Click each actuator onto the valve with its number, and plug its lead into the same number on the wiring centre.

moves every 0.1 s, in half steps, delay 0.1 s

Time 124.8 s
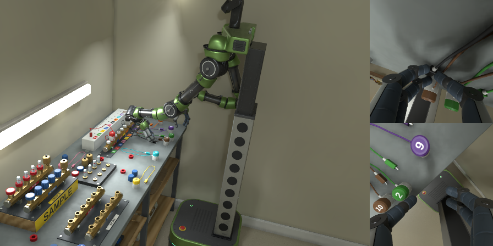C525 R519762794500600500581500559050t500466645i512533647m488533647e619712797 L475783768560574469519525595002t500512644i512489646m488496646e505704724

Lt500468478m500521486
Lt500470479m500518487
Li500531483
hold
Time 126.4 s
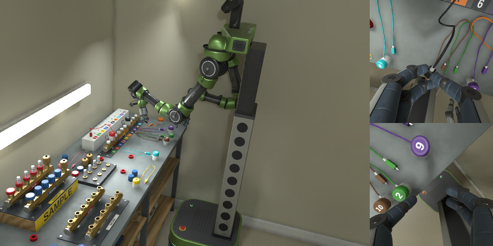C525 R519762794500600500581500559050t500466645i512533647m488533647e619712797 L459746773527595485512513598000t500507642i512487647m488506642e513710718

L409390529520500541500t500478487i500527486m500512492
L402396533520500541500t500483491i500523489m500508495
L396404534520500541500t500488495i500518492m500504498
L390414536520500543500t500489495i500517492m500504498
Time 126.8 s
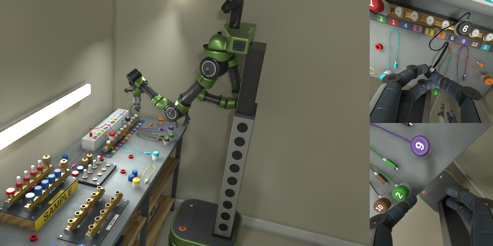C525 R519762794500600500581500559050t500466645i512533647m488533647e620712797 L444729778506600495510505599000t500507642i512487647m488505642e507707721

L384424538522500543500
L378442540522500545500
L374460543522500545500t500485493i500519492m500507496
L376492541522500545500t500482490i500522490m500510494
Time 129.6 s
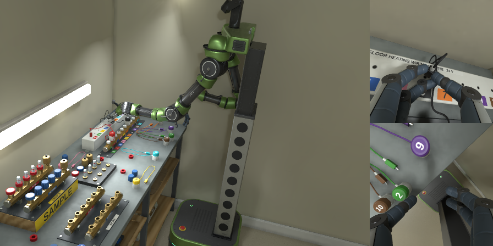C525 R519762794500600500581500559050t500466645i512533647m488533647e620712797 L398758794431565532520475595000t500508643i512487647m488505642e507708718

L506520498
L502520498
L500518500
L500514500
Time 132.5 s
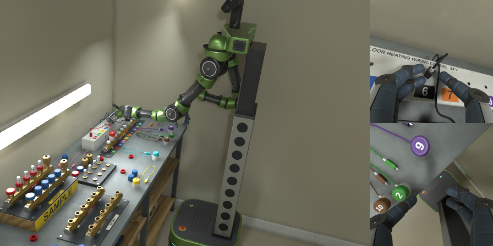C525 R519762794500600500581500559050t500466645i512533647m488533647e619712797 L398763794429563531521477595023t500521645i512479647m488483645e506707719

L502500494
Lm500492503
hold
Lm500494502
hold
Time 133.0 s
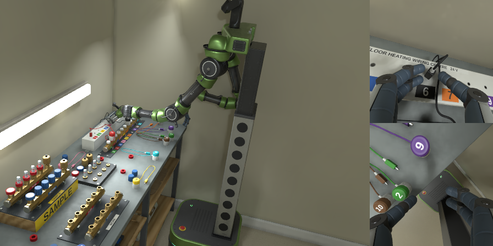C525 R519762794500600500581500559050t500466645i512533647m488533647e619712797 L398762793428562531521477595023t500520645i512481647m488479647e507707718

Lm500495502
R502494498 L502500496
R512472497 L510484493
R522446495 L517466489m500495501
R528430493 L525444487m500497500
R530428490 L529430486m500503498
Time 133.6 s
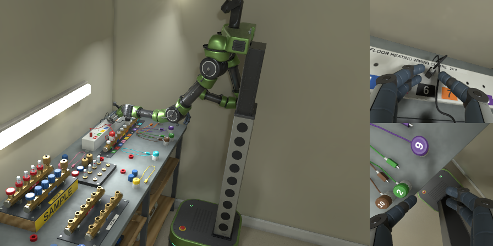C525 R521758794500600500581500559050t500466645i512533647m488533647e620712797 L399760793429563531521477595025t500520645i512481647m488475649e508708717

R524448493 L531426486m500505498
R514470495 L529430486m500505499
L521438489
R502496498 L512446493
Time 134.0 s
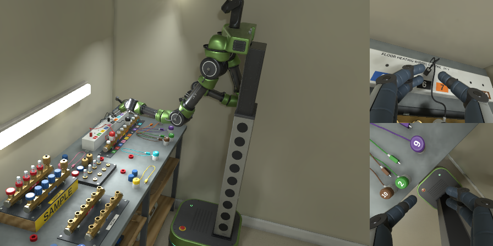C525 R524750793499600500581500559050t500466645i512533647m488533647e623710797 L404749791429563531521477595023t500520645i512481647m488480647e514712714

L506464496
L502478498
hold
hold
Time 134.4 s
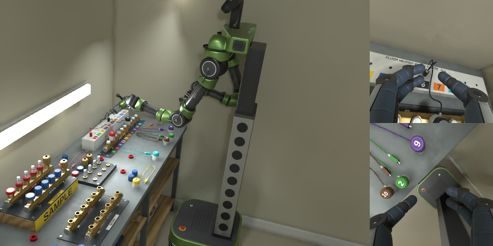C525 R524750793500600500581500559050t500466645i512533647m488533647e623710797 L405744790429563531521477595022t500520645i512481647m488481647e516713713

hold
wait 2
R502504500 L502496500
R502512500e498514500 Le498512500
R502522500e498524500 Le498522502
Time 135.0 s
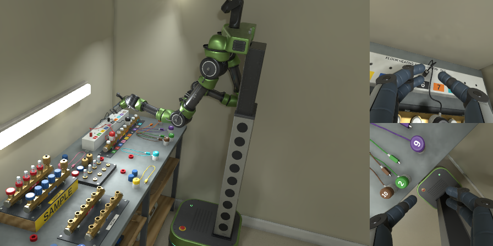C525 R524750793500600500581500559050t500466645i512533647m488533647e623710797 L405743790429563531521477595022t500520645i512481647m488481647e516713713

R502532498e498538500 Le498534502
R502540498e498544500 Le496542502
R502546498e498550500 Le496546502
R502550498e498554500 Le494550502
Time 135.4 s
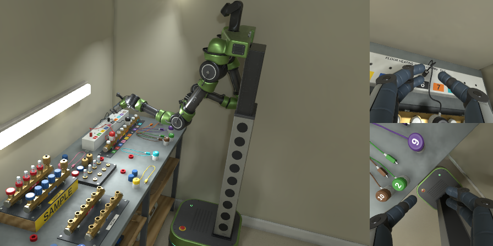C525 R524755793500600500581500559050t500466645i512533647m488533647e623715797 L405743790429563531521477595022t500520645i512481647m488481647e516717713

R502550500e498554500 Le494550504
R502548500e498552500 Le492546504
R502542500e498546500 Le492540504
R502536498e498538500 L502500498e494532502
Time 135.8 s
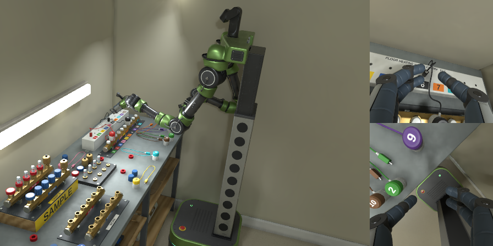C525 R524763793500600500581500559050t500466645i512533647m488533647e623723797 L405743790429563531521477595022t500520645i512481647m488481647e515725714

R502526498e498528500 Le496524502
hold
hold
hold
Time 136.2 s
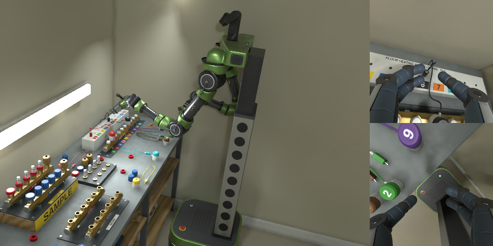C525 R524767793500600500581500559050t500466645i512533647m488533647e623728797 L405743790429563531521477595022t500520645i512481647m488481647e514729714

hold
R488494507 L524504493500498494500t500505500i500495500m500495500
R473488515498502500500 L549510485497494486500t500514500i500486500m500487500
R453482524 L583518478497490478500m500487500
R442478531 L607524470494486470500
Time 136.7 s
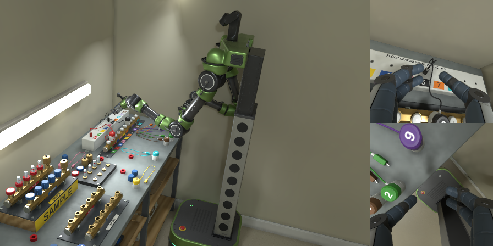C525 R523766793500600500581500559050t500466645i512533647m488533647e621729797 L407744790430565530519476595031t500525645i512477647m488477647e516730713

R434474540 L622528466494482466500
R432468546 L630528463492482464500
R433462556 L634530463492482464500
R435458561 L634530463492482462500
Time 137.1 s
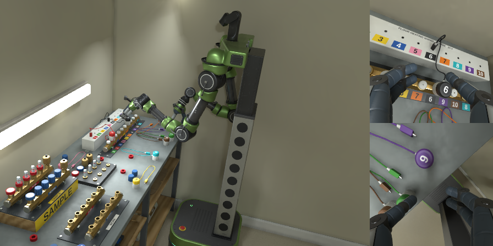C525 R513763799500600499581501558050t500466645i512533647m488533647e608734795 L424748785439576523508477597050t500534645i512467647m488467647e526735709

R441454565 L634530463492480462500
R449454567 L632530463494480462500
R459458558502500500500 L632530461494480462500
R466466548 L632530461494482462500
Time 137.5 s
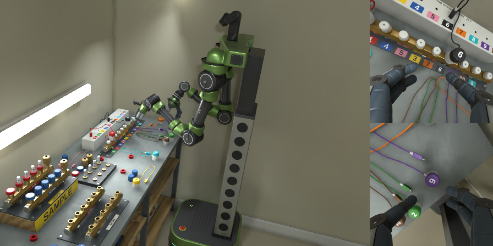C525 R503756808500600499581501558050t500466645i512533647m488533647e592738796 L445753779453587515494480598050t500534645i512467647m488467647e536738704

R478478529 L632530461492482462500
R489488517 L632530463492482462500
R496494506 L632530463492482462500
L632530463492482462500
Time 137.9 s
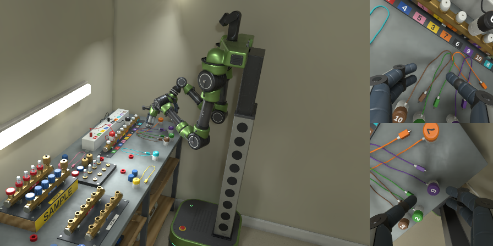C525 R499752815500600499581500558050t500466645i512533647m488533647e583739798 L466758774471595508481486597050t500534645i512467647m488467647e545739698

L630530463494482464500
L624530463494482464500
L606526468494486470500
L585520476495488476500
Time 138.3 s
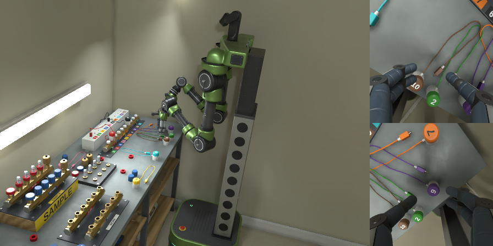C525 R499752815500600500581500558050t500466645i512533647m488533647e583739798 L486763768489599503470494595050t500534645i512467647m488467647e553739691

L555514483497494484500
hold
hold
hold
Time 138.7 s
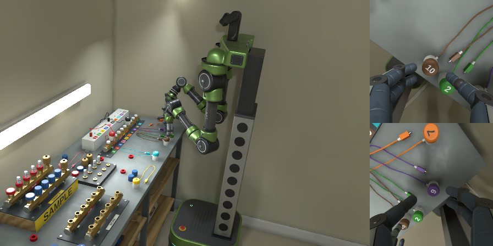C525 R498752815500600500581500558050t500466645i512533647m488533647e583739798 L497766765499600500465499594050t500534645i512467647m488467647e556739686

hold
L502498500
L502502500
L502516500
L500532500498498500500
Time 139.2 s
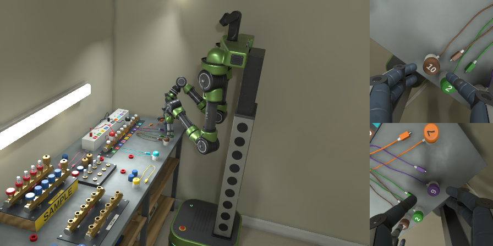C525 R498752815500600500581500558050t500466645i512533647m488533647e583739798 L497766765500600500465499594050t500534645i512467647m488467647e556739686

L500544500
L500548500
L502546500
L502540500
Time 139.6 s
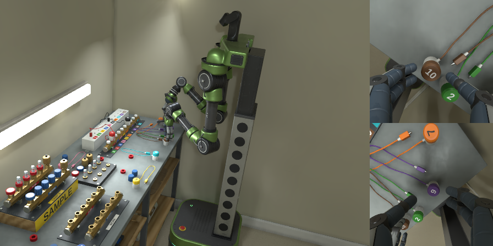C525 R498752815500600500581500558050t500466645i512533647m488533647e583739798 L497773765500600499464500593050t500534645i512467647m488467647e557739685

L504526498
L502514498
hold
Lt500496500i500504500m500505500
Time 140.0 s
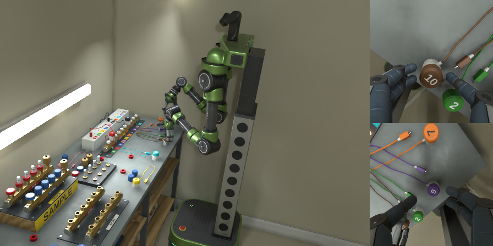C525 R498752815500600500581500558050t500466645i512533647m488533647e583739798 L497777765500600499464501593050t500534645i512467647m488467647e558739684

Lt500488500i500512500m500512500
Li500512500m500513500
Lt500495500i500504500m500501499
Lt500491497i500506498m500507497
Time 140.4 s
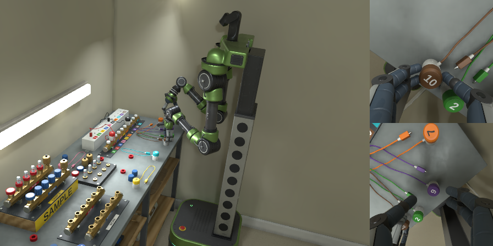C525 R498752815500600500581500558050t500466645i512533647m488533647e583739798 L497777765500600500464500593032t500525646i512476647m488476647e558739684

Lt500477490i500516494m500519493
Lt500465481i500528488m500530488
Lt500465480i500530487m500531487
Lt500465481i500531487m500533486
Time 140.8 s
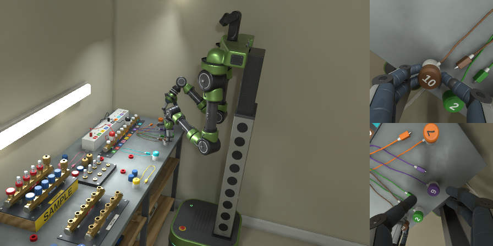C525 R498752815500600500581500558050t500466645i512533647m488533647e583739798 L497777765500600500464500593028t500521643i512476646m488476646e558739684

Li500532486
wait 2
L500474502
L494446508
L481414525
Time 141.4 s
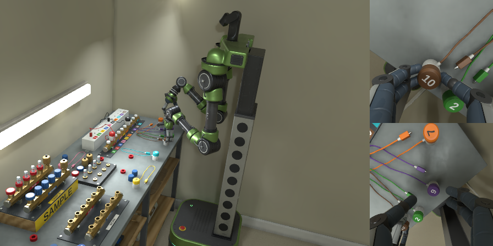C525 R498752815500600500581500558050t500466645i512533647m488533647e583739798 L497777765500600499464500593028t500521643i512476646m488477646e558739684

L466394542498500498500
L449384559
L436384571496500498500
L424390580
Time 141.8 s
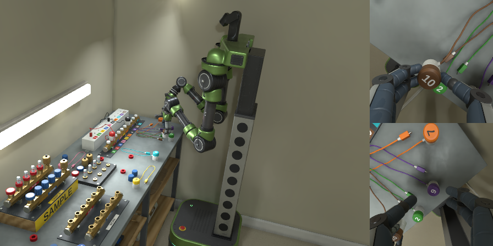C525 R499752815500600500581500558050t500466645i512533647m488533647e583739798 L493762770500600499464501593028t500521643i512476646m488477646e550739693

L418400584496500498500
L411412589
L403426593498500498500
L395446598498500498500
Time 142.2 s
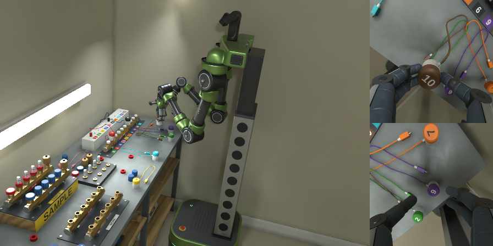C525 R498752815500600500581500558050t500466645i512533647m488533647e583739798 L480747783501600497464503593028t500521643i512476646m488477646e534736713

L389468600
L387496598498500500500t500467483
L387522594
L390546588
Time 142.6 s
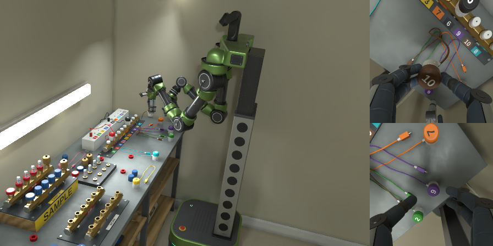C525 R498752815500600500581500558050t500466645i512533647m488533647e583739798 L463741798503600495464505593028t500521643i512477646m488477646e519727729

L392564584500502500500
L398576581
L402578579500500502500
L418562572
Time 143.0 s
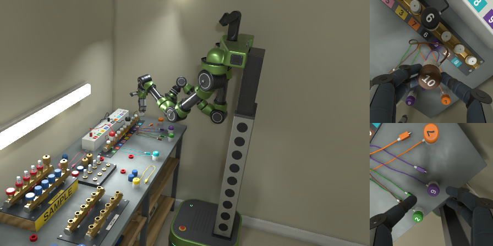C525 R499752815500600500581500558050t500466645i512533647m488533647e583739798 L446749812504600494465507593028t500521643i512477646m488477646e508716739

L435540561
L460518540
hold
L494502506
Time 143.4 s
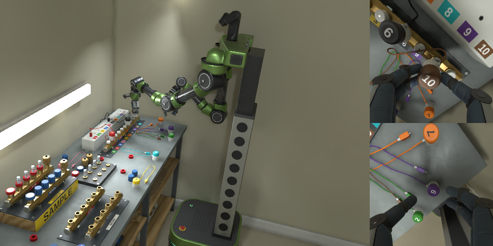C525 R498752815500600500581500558050t500466645i512533647m488533647e583739798 L435757822503600494465507593028t500521643i512477646m488477646e499703747

hold
hold
hold
hold
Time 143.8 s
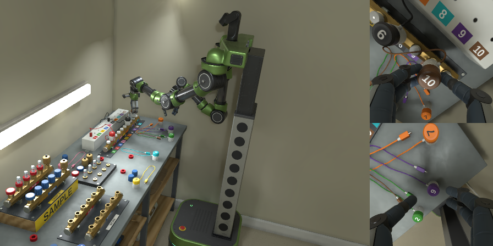C525 R499752815500600500581500558050t500466645i512533647m488533647e583739798 L434757824503600494464506593028t500521643i512477646m488477646e498702748

hold
L502512496
L500524496502500502500
L500536494
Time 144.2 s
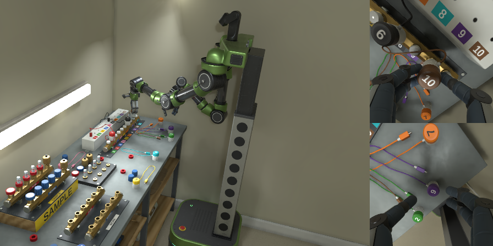C525 R499752815500600500581500558050t500466645i512533647m488533647e583739798 L434758824502600494464506593028t500521643i512477646m488477646e499702748

L500542496
L502544496
L502544498
L504542496
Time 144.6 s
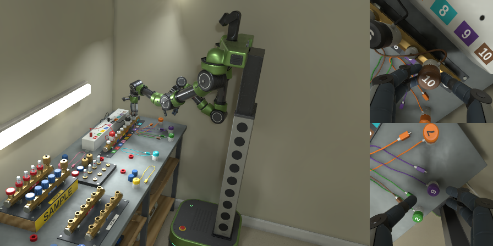C525 R499752815500600500581500558050t500466645i512533647m488533647e583739798 L433763824502600495464505593028t500521643i512476646m488476646e499702747

Lt500466481i500531487m500532486
hold
L502536494
L502524494
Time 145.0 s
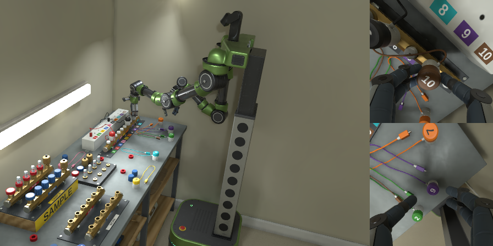C525 R499752814500600500581500558050t500466645i512533647m488533647e583739798 L433763824501600496464504593027t500520642i512476645m488476645e498701748

L502512494
L502502494
L502494494
L502492494
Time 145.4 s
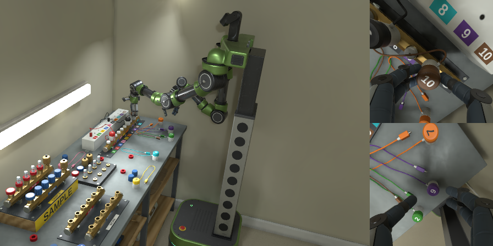C525 R499752815500600500581500558050t500466645i512533647m488533647e583739798 L433763824502600495464505593027t500520642i512476645m488476645e498701748

hold
hold
hold
hold
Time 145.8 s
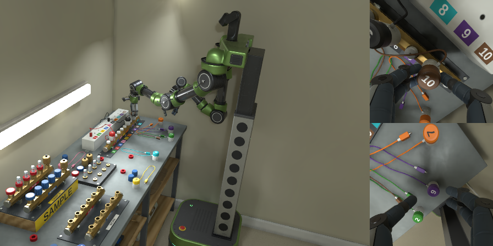C525 R498752815500600500581500558050t500466645i512533647m488533647e583739798 L433763824502600495464506593028t500520643i512476646m488476646e499703747

hold
L502498496t500482492i500516495m500517495
L502500498t500499500i500501500m500501500
Lt500501500i500499500m500499500
Lt500502500i500497500m500497500
Lt500502500i500496500m500497500
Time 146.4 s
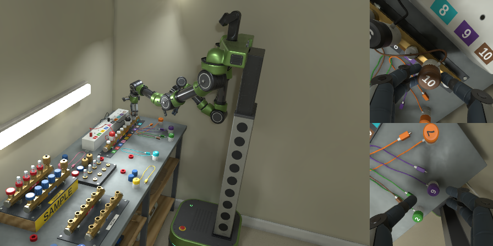C525 R499752815500600500581500558050t500466645i512533647m488533647e583739798 L433763824502600495464505593031t500523643i512475646m488475646e499703747

Lt500505501i500495500m500495500
Lt500507501
Lt500507502
hold
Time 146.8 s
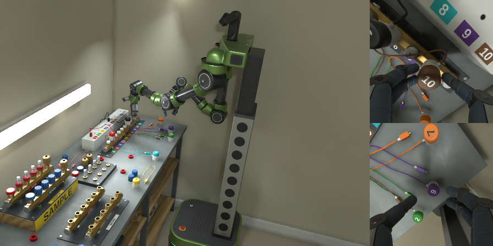C525 R498752815500600500581500558050t500466645i512533647m488533647e583739798 L433763824502600495464505593040t500528644i512470646m488470646e499703747

hold
L502472498
L502444496
L505410486
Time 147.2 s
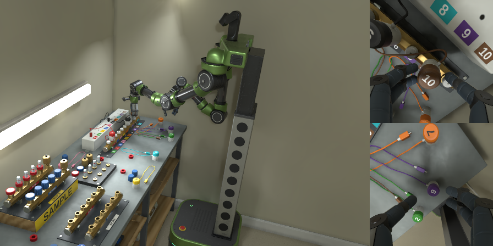C525 R499752815500600500581500558050t500466645i512533647m488533647e583739798 L433762824502600495464505593046t500532645i512469646m488469646e499703747

L512394469t500502500i500498500m500498500
L523398439502498500500
R500500494500500498500t500504500i500496500m500496500 L533412410
R493508482495498490500t500511500i500488500m500488500 L544440384502496500500
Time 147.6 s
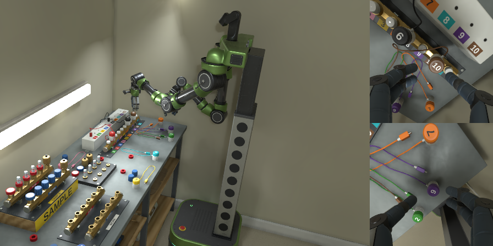C525 R499752815500600500581500558050t500466645i512533647m488533647e583739798 L435747819501600496464504593049t500534645i512468646m488468646e500706745

R482518467491498482500t500511500i500488500m500488500 L551462365
R471532447485496473500i500492500m500492500 L555486357500496500500
R460542432480494463500t500510497i500492498m500492498 L556500351500496500500
R454548422476494457500t500502500i500497500m500497500 L556512351
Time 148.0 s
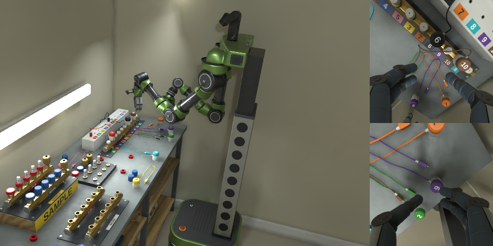C525 R496755810510599495580496559027t500477645i512522647m488522647e579739800 L443741800501600497462503593049t500534645i512468646m488467646e507718734

R452552418474494455500t500507498i500494498m500494498 L556518351500496500500
R452552416474494455500t500518493i500485495m500485495 L556522353
R454552416474494455500t500502500i500498500m500498500 L558524353
R454552416474494455500t500508497i500492498m500492498 L558526353500498498500
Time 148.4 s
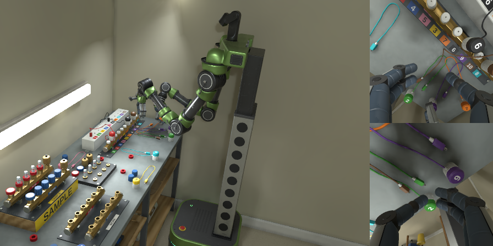C525 R489764798533593482576485563004t500490641i512512644m488512644e565739803 L451744777500600498461502592049t500534645i512468646m488467646e517729719

R456550420474494457500t500489505i500508503m500508503 L556528353502496498500
R462544430478496463500 L556528353
R469534446482496471500 L556526355502496500500
R482522465489498483500 L556524355
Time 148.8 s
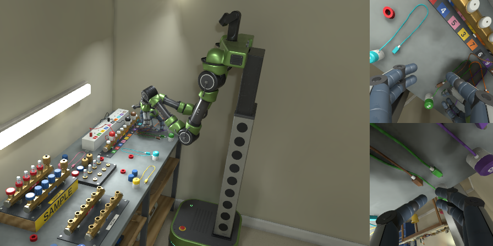C525 R483771785554580473569476568017t500483645i512516646m488516646e551735803 L459748755501600499459501591049t500534645i512468646m488467646e529736705

L559522357
L557518357500496500500
L555512363
L548508381
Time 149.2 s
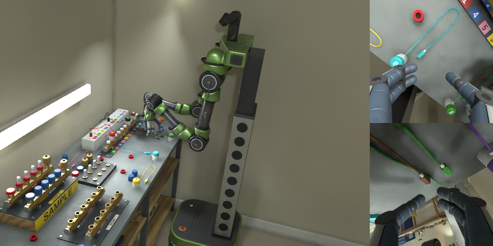C525 R481773782559575470567475570020t500481645i512518646m488518646e546734803 L468751733500600500458500591049t500534645i512468646m488467646e545739695

L539504406500498500500
L525500441
L514500469
hold
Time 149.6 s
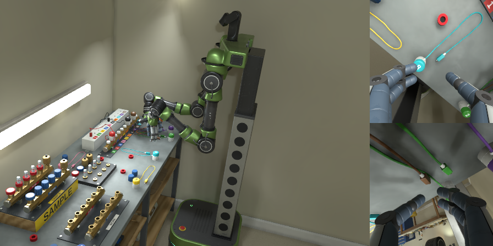C525 R481773782559575470567475569020t500481645i512518646m488518646e546734803 L474752719500600501457499590049t500534645i512468646m488467646e555739693

L504500496
hold
hold
R500516498498498498500 L502498500
R498534496498496498500
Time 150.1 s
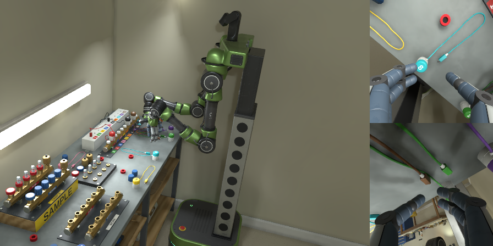C525 R481773782559575470567475570020t500481645i512518646m488518646e546734803 L474752718500600500457500590049t500534645i512468646m488467646e556739693

R498546496
R500548498
R502542500500498500500
R502534500
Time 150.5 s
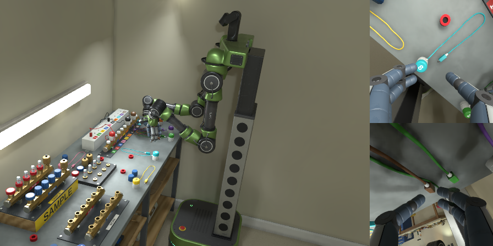C525 R480780782560574471566475571020t500481645i512518646m488518646e545733803 L474752718500600500457500590049t500534645i512468646m488467646e556739693

R502522500
hold
hold
Rt500502501i500497501m500497501
